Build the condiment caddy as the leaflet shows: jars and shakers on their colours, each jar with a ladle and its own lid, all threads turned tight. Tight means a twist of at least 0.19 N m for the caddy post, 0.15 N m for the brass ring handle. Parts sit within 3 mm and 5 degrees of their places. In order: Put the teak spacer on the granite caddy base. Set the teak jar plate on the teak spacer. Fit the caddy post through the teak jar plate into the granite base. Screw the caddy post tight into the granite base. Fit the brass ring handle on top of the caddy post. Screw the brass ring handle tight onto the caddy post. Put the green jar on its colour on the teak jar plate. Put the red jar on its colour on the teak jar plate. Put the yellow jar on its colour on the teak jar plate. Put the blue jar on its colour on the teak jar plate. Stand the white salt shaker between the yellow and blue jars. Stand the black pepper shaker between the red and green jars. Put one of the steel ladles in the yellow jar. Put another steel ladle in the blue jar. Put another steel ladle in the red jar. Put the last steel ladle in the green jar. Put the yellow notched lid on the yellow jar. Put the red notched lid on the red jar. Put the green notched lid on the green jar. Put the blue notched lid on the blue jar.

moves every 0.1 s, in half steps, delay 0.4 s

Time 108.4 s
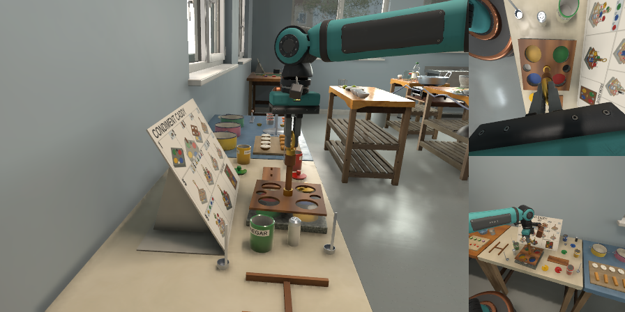C518 R535555444500600500400500496008

R502498498500522500500
R502498498500544500500
R502498498500558500500
R502498498500556500500
R502498498500540500500
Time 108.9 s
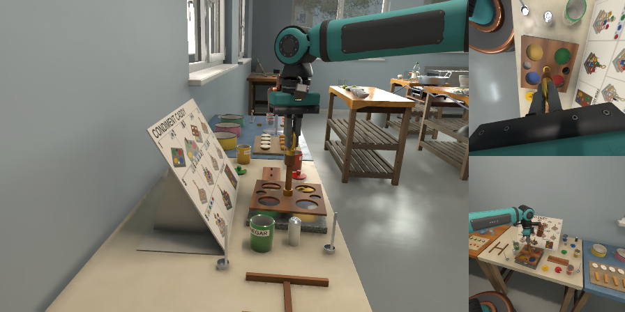C518 R535555444500600500402500479008

hold
hold
hold
hold
R502498500500502500513
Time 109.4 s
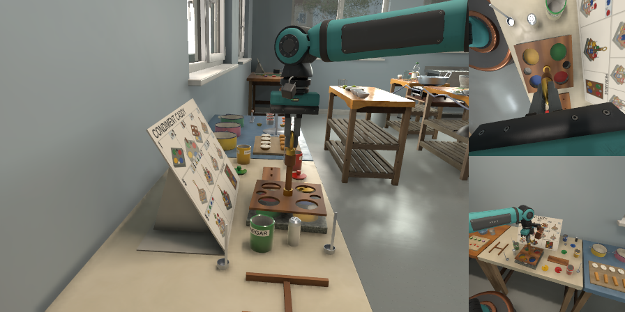C518 R535555444500600500401500512008

hold
hold
hold
hold
hold
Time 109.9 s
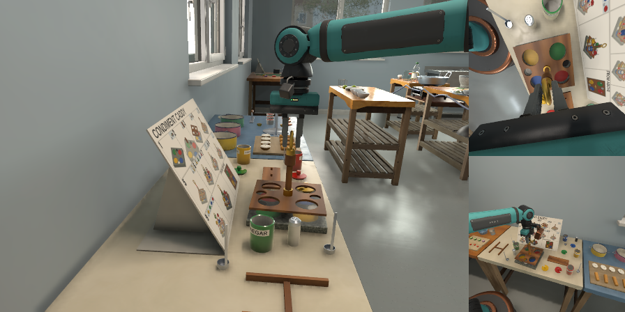C518 R535555444500600500401500515020

R502478498
R502460498
R502442498
R502438498
R500446490500496500500
R499460480500490500540
R493476457500480500540
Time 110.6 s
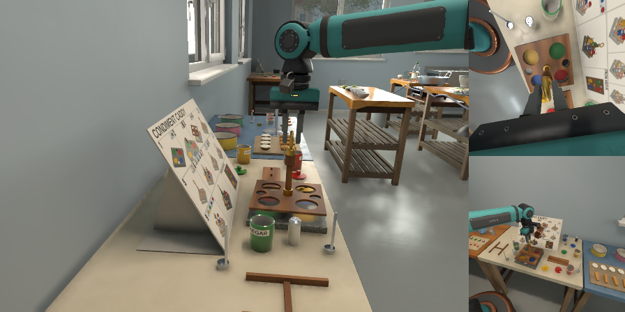C518 R535552444500600500401500516021

R487488435498470500535
R474504406494458501500
R463518390490448499500
R452544380484438498500
R445568383482430497500
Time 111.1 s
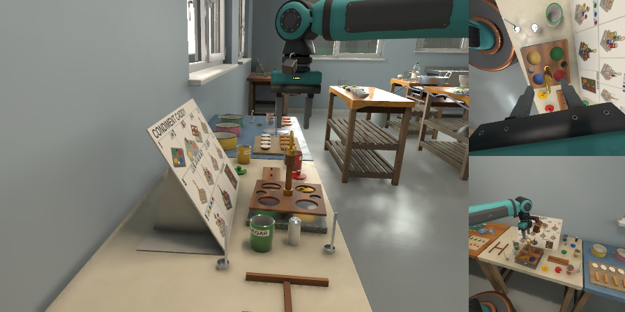C518 R535542442500600500401500511053

R443594396483428495500
R448608414488428497500
R457614437494434500500
R469608453499442502500
R478592468502452504500
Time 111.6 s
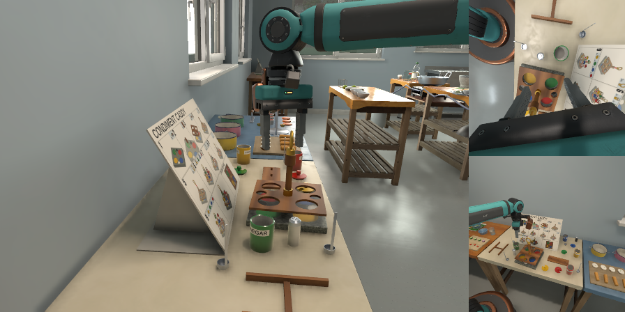C518 R525550417504600492406501467066

R486576479503462505500
R493556487503474506500
R497538494503484506500
R497520497
hold
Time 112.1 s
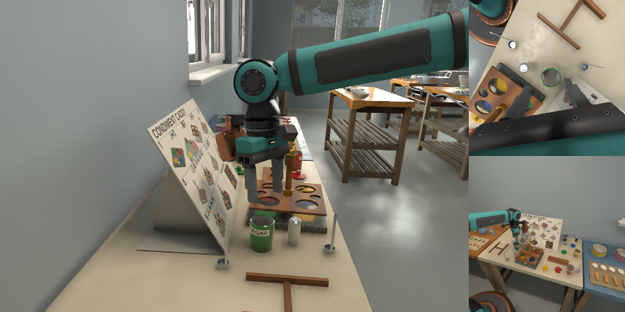C518 R517573405509599492429501429066

R502500499
R502498499500500500500
hold
hold
R503512500
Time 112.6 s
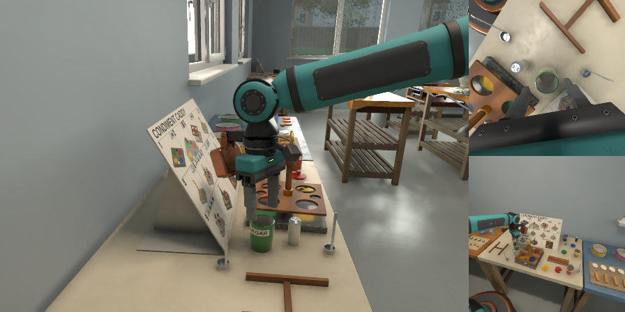C518 R516580404506600495437500423066

R501526502
R501542502
R500550500
R502544499
R502534499
R502516499
hold
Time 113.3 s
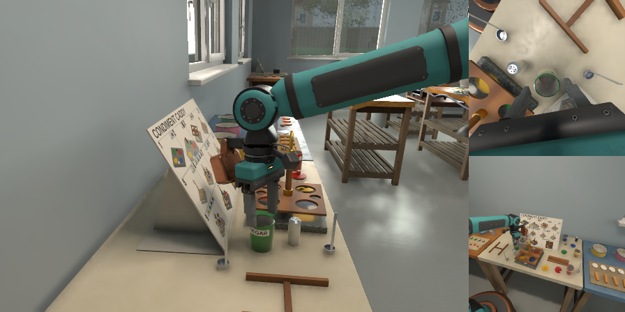C518 R516585405507600495437500423066

hold
R503498500500500500460
R503498500500500500460
R503498500500500500460
R502498499500500500490
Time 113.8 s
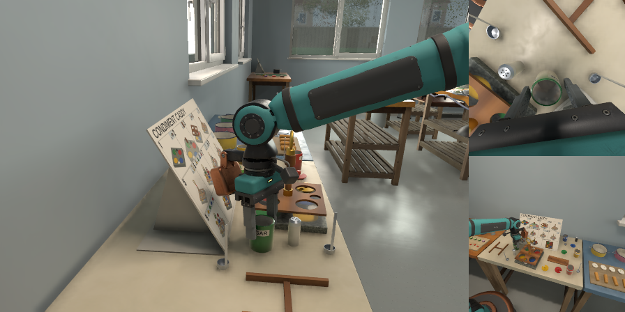C518 R516590404507600495437500423066

R502498499500500500490
R500498500500500500490
hold
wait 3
R503482500
R503462503500498500500
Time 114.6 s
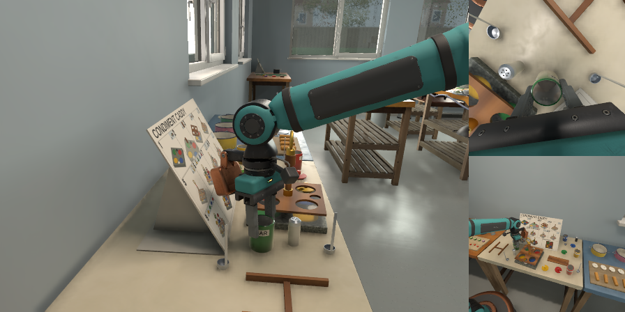C518 R516590405507600494437500423050

R503436510500490500500
R505420522500480500500
R507412535500464500500
R510412547500452500500
R514432561500444500500
R515454569500444500500
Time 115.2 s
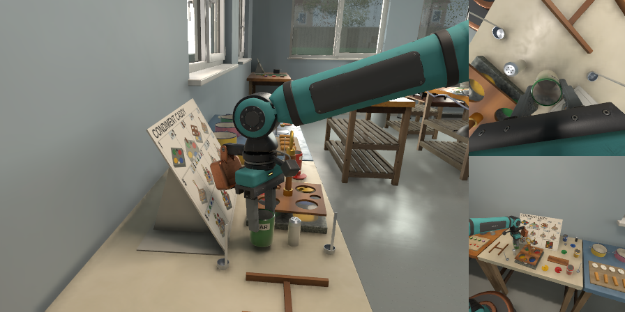C518 R516586405507600495438500422050

R519484581500452500500
R520504588502462499500
R520516586502474499500
R520520576502484500500
R515518554
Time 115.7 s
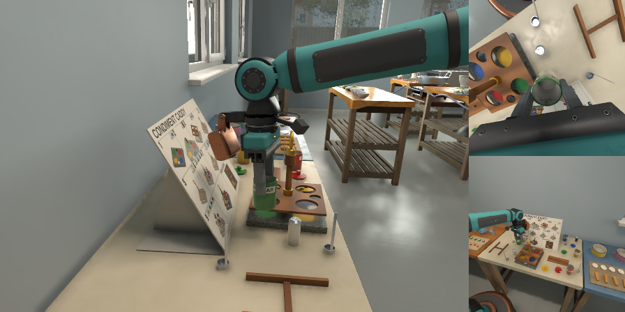C518 R518570416508600497467499405050

R511514537500496500500
hold
hold
hold
hold
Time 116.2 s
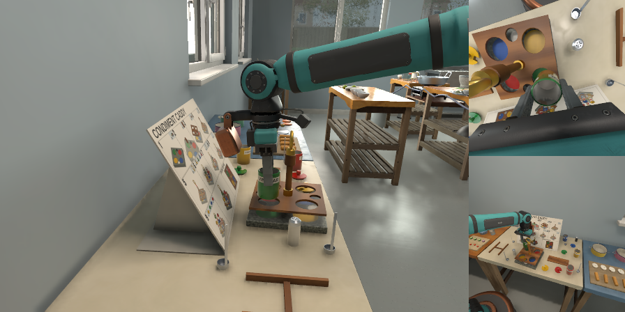C518 R521572431509600498486500401050

hold
R500500500
R500504500
R500510500
R502512500
R502512500
R502512500
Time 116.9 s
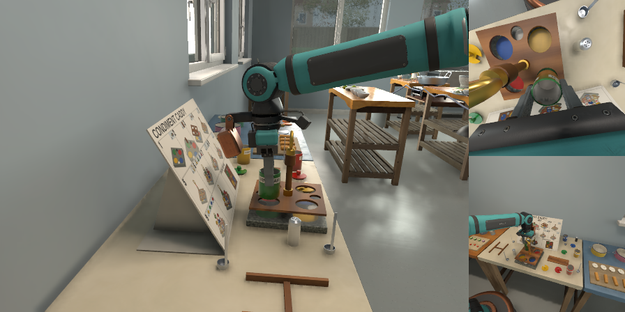C518 R522574435509600498487500401050

R502512498
R502512498
R502510498
R502510500
R502512500
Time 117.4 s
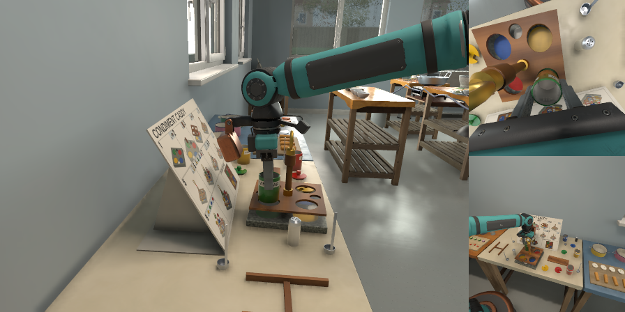C518 R522577435509600498487499401050

R502512500
R502512498
R502512498
R502512498
R500512500
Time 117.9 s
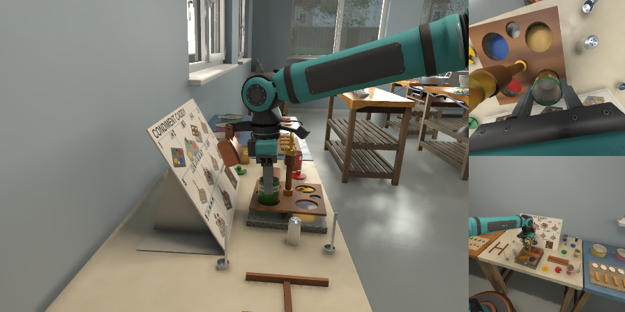C518 R522580435509600498487499401050

R500512500
R500512500
R502510498
R502506498
R502504498
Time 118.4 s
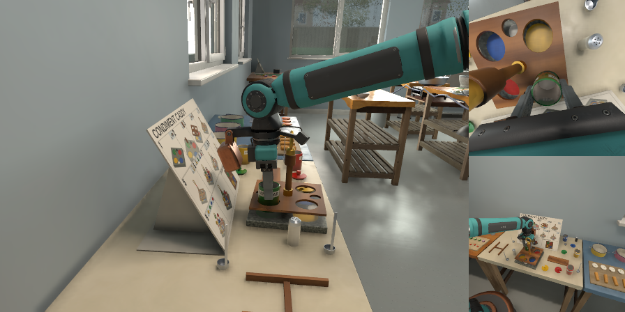C518 R522583435509600498487499401050

hold
hold
R502502500
hold
hold
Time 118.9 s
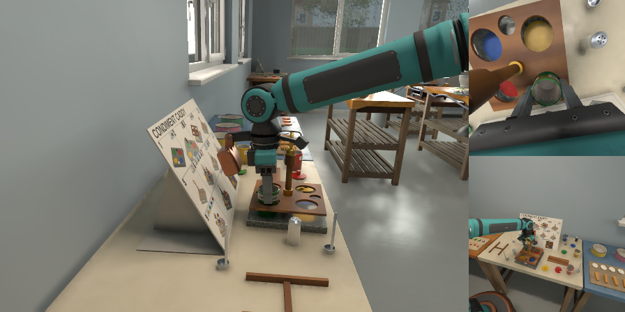C518 R522585435509600499487500401050

R502498500
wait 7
R502498498500500500510
R502498498500500500509
hold
hold
hold
hold
R502480500
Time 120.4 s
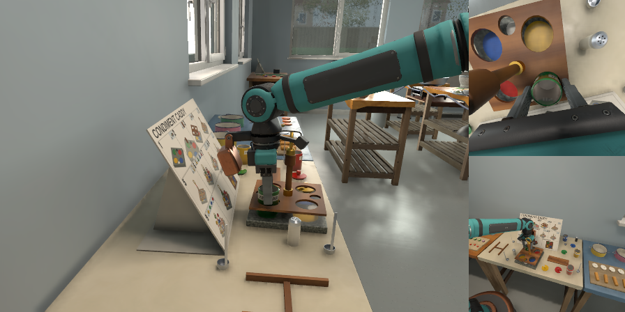C518 R522585435509600498487499401060

R502464500
R502446504
R502438512502502500507
R501440538500508498500
R499446569499514496500
R501458607499520492500
R504468633498522490500
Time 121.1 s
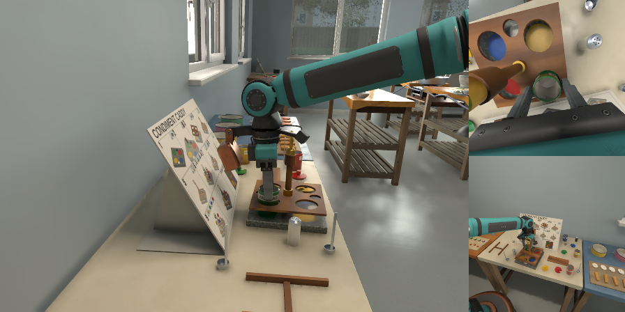C518 R522582435509600498487499401059

R513478650498518488500
R526486656497512488500
R545496654499502490500
R561504649501494496500
R570510644502488499500
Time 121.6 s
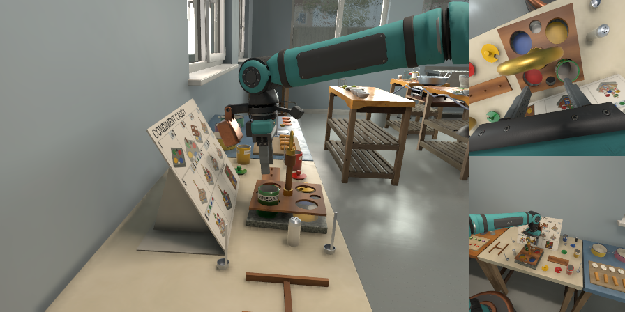C518 R522570451512599497477499403066

R574516641503486503500
R577520641503486505500
R578524640503486505500
R576526635504488507500
R571526627503490507500
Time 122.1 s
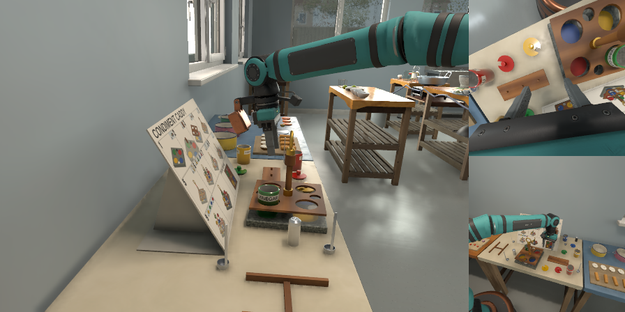C518 R531570484517598494475499403066

R562524609503492508500
R551522591503494508500
R536518565
R524514541503496504500
R513508520
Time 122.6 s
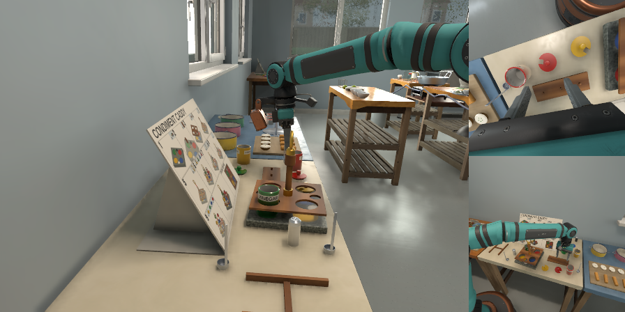C518 R546575514512599497484499401066

hold
R502498500502500500500
hold
hold
hold
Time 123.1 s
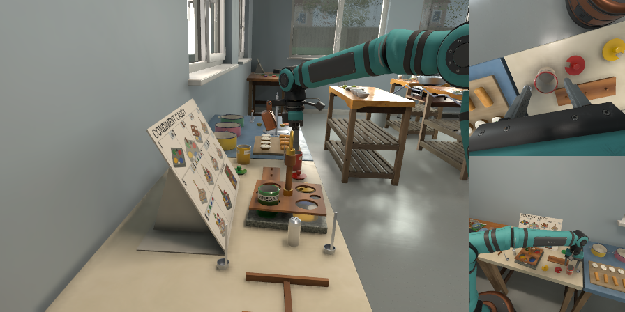C518 R554580528508600498487499401066

R500512498
R499526496
R499544496
R501548496
R502542498
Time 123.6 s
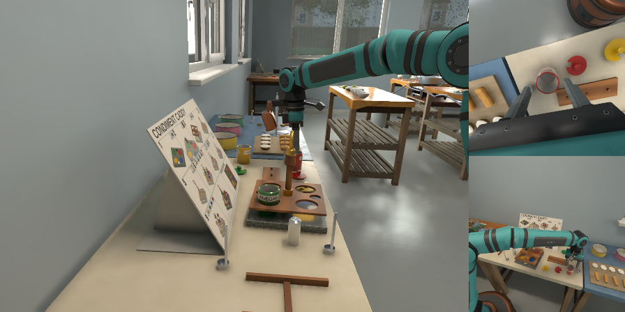C518 R554580528509600499487500401066

R502532498
hold
hold
R502498498
R502498498500500500460
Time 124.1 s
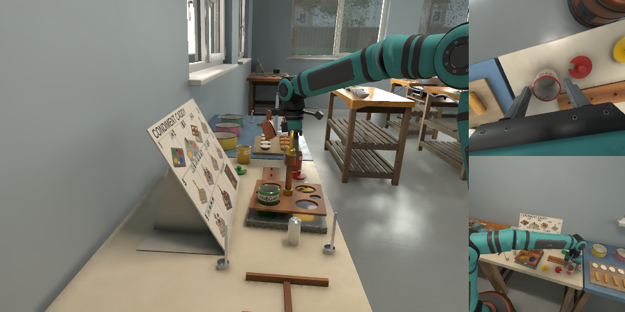C518 R554588528509600499487500401066

R502498498500500500460
R502496498500500500460
R502498498500500500490
R502498498500500500490
R502498498500500500490
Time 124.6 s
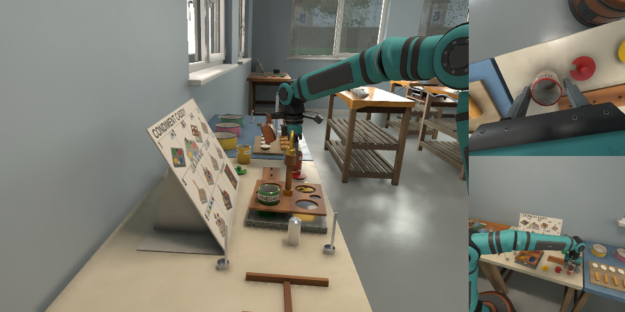C518 R554591528509600499487500401053

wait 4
R499478494500502500500
R496460486500504500500
R490438467500514500500
R482426442502524500500
R470420412500538500500
R460420388500548500500
R452428370500556500500
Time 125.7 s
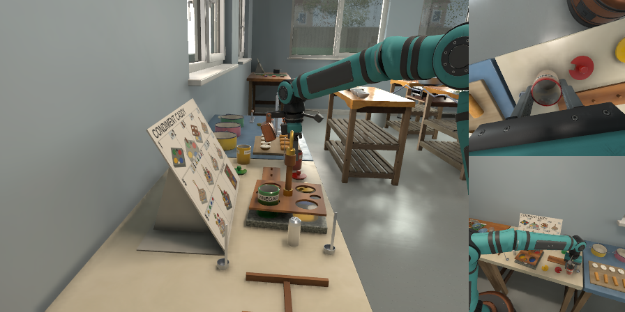C518 R554588527509600498486499401050

R448440359500562500500
R445456354500570500500
R442474349498574501500
R440490351498578501500
R443504356498578501500
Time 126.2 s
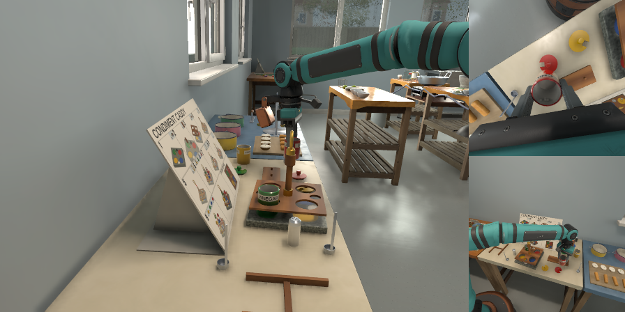C518 R547573509508600497460500408050

R448512372499572501500
R455518387499564502500
R464520409499554502500
R471520426499544502500
R481518451500530500500
